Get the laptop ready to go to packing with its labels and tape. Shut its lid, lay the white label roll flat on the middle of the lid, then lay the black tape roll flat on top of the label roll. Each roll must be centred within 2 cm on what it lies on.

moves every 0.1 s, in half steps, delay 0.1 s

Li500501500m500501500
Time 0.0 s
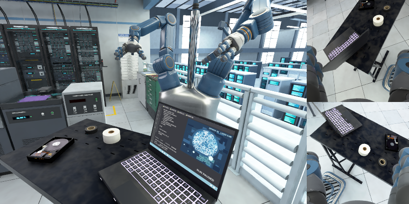C518 R471503463496559419400493500115t500428616i515570617m485570617e527449557 L557503398419557482493521598115t500572616i515429617m485429617e631443473

L497510495503498501500t500495500i500505500m500505500
L491528487505494504500
L480550479509488509500t500495500i500505500m500505500
L469570471515484510500t500496500i500504500m500504500
L462584471518478508500t500498501i500502501m500502501
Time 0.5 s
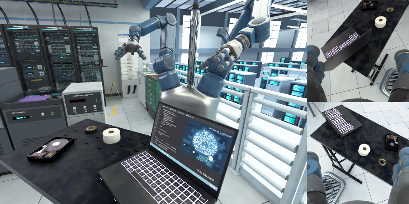C518 R471503463496559419400493500115t500428616i515570617m485570617e527449557 L553514394418553480485513598108t500566616i515436618m485436618e627442462

L454590473518474504500t500491503i500507502m500507502
L450582483516472496500t500498500i500501500m500501500
L451566497515472485500t500491502i500507501m500507501
L456556507515476481500t500486501i500511501m500511501
L461554512512480480500t500503499i500498499m500498499
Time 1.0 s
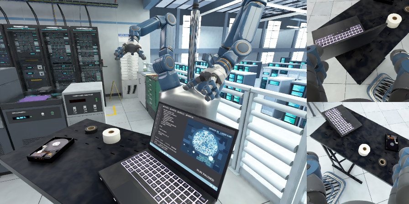C518 R471503463496559419400493500115t500428616i515570617m485570617e527449557 L540535390428563470461500592093t500558618i515442619m485442619e612442445

L465564507509486484500
L470578500505492488500t500510497
L481574494502494495500
L490554494
L498528496
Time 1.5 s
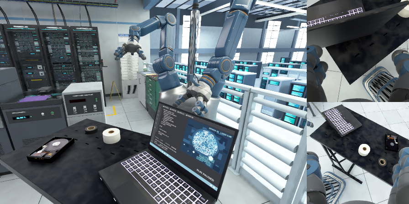C518 R470503463496559419400493500115t500428616i515570617m485570617e527449557 L533553390437571468454500589103t500564616i515438618m485438618e593446432

L500508500500500500500
hold
L500500500
hold
L494496494
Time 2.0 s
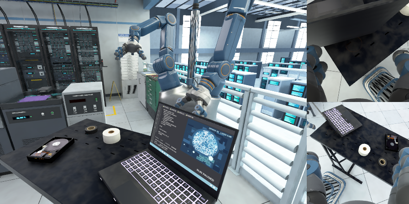C518 R470503463496559419400493500115t500428616i515570617m485570617e527449557 L533555390437571468454500589104t500564616i515438618m485438618e592447431

L484492486
L473488478
L466484470
L457480462500498500500
L445478452
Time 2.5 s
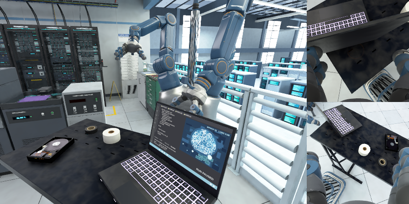C518 R471503463496559419400493500115t500428616i515570617m485570617e527449557 L525551384437571467453499588104t500564616i512439618m485438618e589447430

L434482444500496500500
L428488441497494499500
L425498440497492499500i504498499
L427508439498490501500
L428520441500490500500i505498499
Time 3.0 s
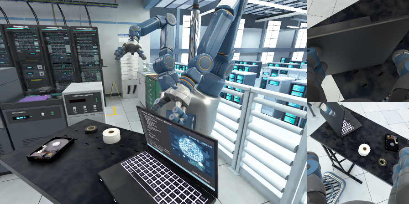C518 R471503463496559419400493500115t500428616i515570617m485570617e527449557 L506549368440571463447500585104t500564616i513437617m485438618e577454423

L430528442500490500500i505499499
L435538442498490501500i505500500
L436548448498490501500
L441556452500488500500
L447562456500488500500i500501501
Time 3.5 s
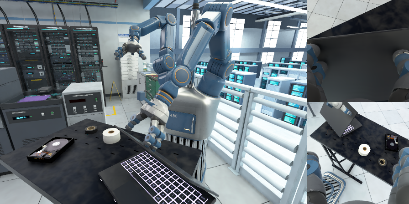C518 R471503463496559419400493500115t500428616i515570617m485570617e527449557 L488561353445571457438500579105t500564616i518436617m484437617e559470416

L457566462498490501500i498501501
L465564469498492501500i497501500
L474556477498494501500
L484546486
L489538492500498500500i499500500m500501500
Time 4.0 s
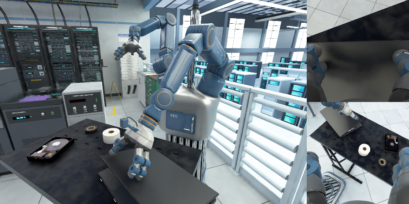C518 R470503463496559419400493500115t500428616i515570617m485570617e527449557 L478577345448571453433500574105t500564616i516438617m485437617e546487413

L494534492
L494528494m500502500
L496524497
L499516498
L500508500
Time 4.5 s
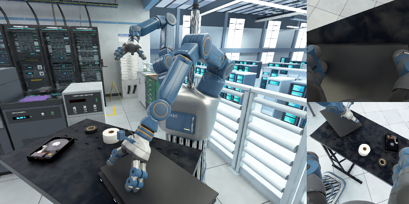C518 R471503463496559419400493500115t500428616i515570617m485570617e527449557 L477584344448571452432500574105t500564616i515437617m487437617e544494412

Lm498501500
L500504500501500502500m497501500
hold
Lm496501501
R494504492502504499500t500505500i500495500m500495500 L501492502
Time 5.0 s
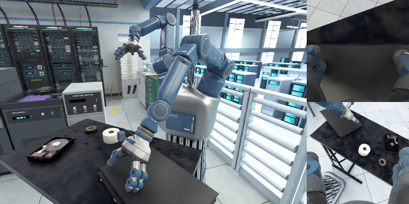C518 R471503463496559419400493500115t500428616i515570617m485570617e527449557 L477584344448571452432501573105t500564616i515437617m487437617e543494413

R484514479504508498500 L505474504m495502501
R470526461504514498500 L517452507m498501500
R458534447505522497500t500504499i500496499m500496499 L531434511500498500500m501500500
R450542440509526495500t500502500i500499500m500499500 L552436513500494500500
R445546434509528495500t500509503i500493502m500493502 L576450514500490500500e526428527
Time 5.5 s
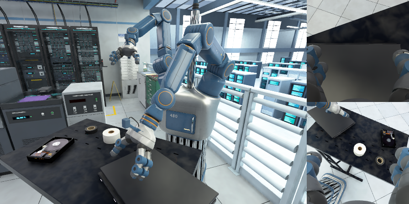C518 R461511452486564424401496515106t500435616i515564618m485564618e514442546 L484572346449570451431500572104t500564616i515437617m484438617e548480416

R443550431507530496500t500503501i500498501m500498501 L591466513502488499500e526438527
R447554431506530494500t500509502i500493502m500493502 L599478511502486499500e521448527
R454560434506528494500t500497499i500501499m500501499 L601484512500486500500
R461568439506526494500t500501500i500499500m500499500 L600484513500488500500
R472578447506522494500t500495498i500504498m500504498 L600486513500488500500
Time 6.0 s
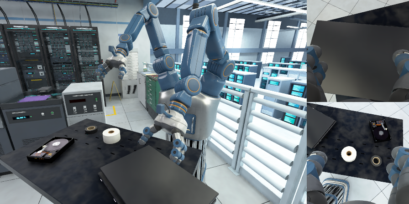C518 R447528433471570435408499540099t500439617i515560619m485560619e490441523 L511565349455571445423500563104t500564616i515437617m485438617e554466423

R486586453504518498500i500502499m500502499 L602486509500486500500
R499590460502514499500e439530412 L600484510500486500500
R511594469499508498500e441538416 L599484511502486499500
R520598478500504500500e441546423 L600484513501486497500e546470505
R525600487 L601486512499486498500
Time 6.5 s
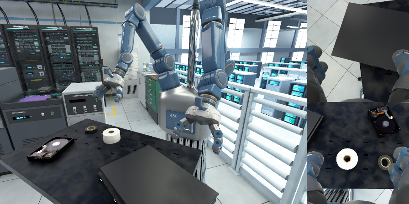C518 R448554423466572440413500550104t500436616i515562618m485562618e472450499 L538561352463571440415500552104t500564616i515437617m485438617e564457426

R527594490 L596486510500488500500
R527586490 L587486510500490500500
R523570492 L570490508500490500500
R516548496 L548494506500492500500
R508526498 L527494504
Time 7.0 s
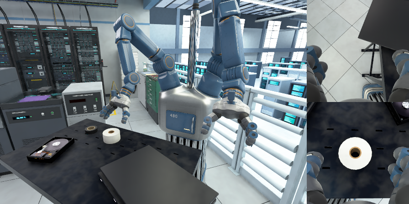C518 R454575420465572440413500550104t500436616i515562618m485562618e460466484 L560558354469570436410500544104t500564616i515437617m485438617e574452427

R503510501 L511496503
hold
L500500500
hold
R498506496
R493516490
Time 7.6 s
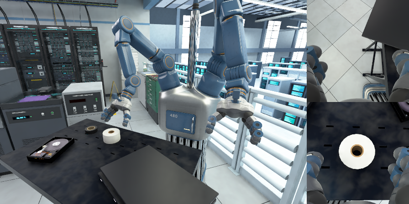C518 R454576420465572440413500550104t500436616i515562618m485562618e460467483 L561557354469570436410500544104t500564616i515437617m485438617e575452427

R490528485
R489538483
R489538483
R492534486t500501500
R494530489t500506500i500495500m500495500
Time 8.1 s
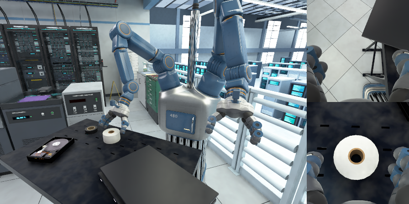C518 R451585416465572440413500550104t500436616i515562618m485562618e456476477 L561557354469571436410500544104t500564616i515437617m485438617e575452427

R496524493t500512500i500489500m500489500
R497514495t500512500i500489500m500489500
R499506498t500512500i500489500m500489500
Rt500511500i500489500m500489500
Rt500502500i500499500m500499500
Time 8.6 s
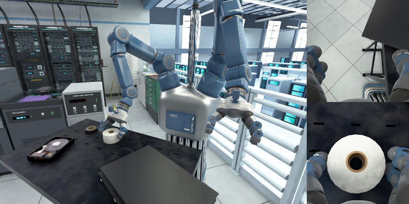C518 R450590414465572440413500550079t500449616i515551618m485551618e454480475 L561557354469571436410500544104t500564616i515437617m485438617e575452427

Rt500508500i500494500m500494500
Rt500515498i500489499m500488499
Rt500520496i500485498m500484498
Rm500484498
R500488500t500520496i500483498m500481498
R500472500m501481497
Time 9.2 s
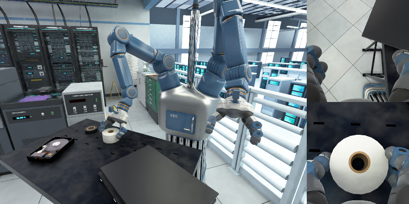C518 R450589414465572440413500550072t500454616i515547618m484549618e455479475 L561558354469571436410500544104t500564616i515437617m485438617e575452427

R504456498
R508444494
R510448488
R510462488
R509478491
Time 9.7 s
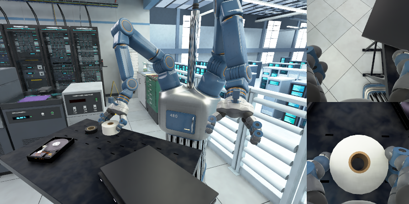C518 R452577412465572440413500550072t500454616i515547618m484549617e461469478 L561557354469570436410500544104t500564616i515437617m485438617e575452427

hold
R500498500
hold
hold
R507496492
R517492477500498500500
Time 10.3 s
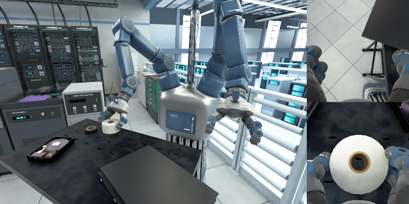C518 R452576411465572440413500550072t500454616i515547618m484549617e462468478 L561557354469570436410500544104t500564616i515437617m485438617e575452427

R532488458500494500500
R545484440500492500500
R554482428500490500500
R558484422500490500500
R560488421500490500500
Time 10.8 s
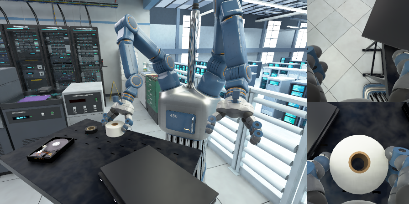C518 R463573396470573438410500544072t500454616i515547618m484549617e470468467 L561557354469570436410500544104t500564616i515437617m485438617e575452427

R559490419500490500500
R560492418497490499500
R561494420497490499500
R560496421500490500500
R560496418500490500500
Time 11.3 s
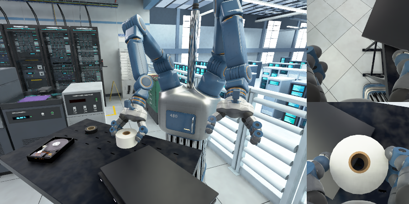C518 R480571373476572435406500535072t500454616i515547618m484549617e483472453 L561557354469571436410500544104t500564616i515437617m485438617e575452427

R562498417500490500500
R559498419500490500500
R555504425500490500500
R552516432498490501500
R539532450498492501500
